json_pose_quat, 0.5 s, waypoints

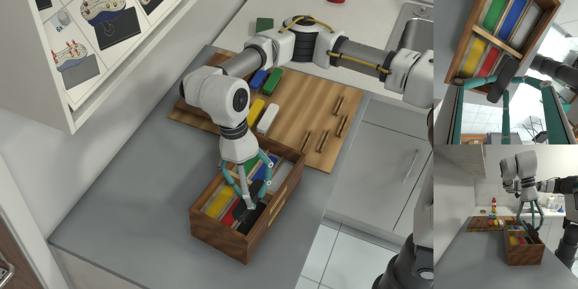R 417 24 165, -25 7 -97, -93 26 26, 34, tips 0 -30 199, 17 11 199, -18 11 198. Base. Camera 301 682 1087, 20 -64 -74, -96 -29 0
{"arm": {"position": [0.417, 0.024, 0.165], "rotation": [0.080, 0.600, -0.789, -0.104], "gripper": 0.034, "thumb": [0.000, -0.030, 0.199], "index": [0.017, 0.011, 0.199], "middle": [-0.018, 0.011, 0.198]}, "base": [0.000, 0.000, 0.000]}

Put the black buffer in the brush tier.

{"arm": {"position": [0.416, 0.025, 0.126], "rotation": [0.079, 0.596, -0.792, -0.105], "gripper": 0.019, "thumb": [0.000, -0.022, 0.198], "index": [0.015, 0.005, 0.198], "middle": [-0.018, 0.007, 0.198]}}
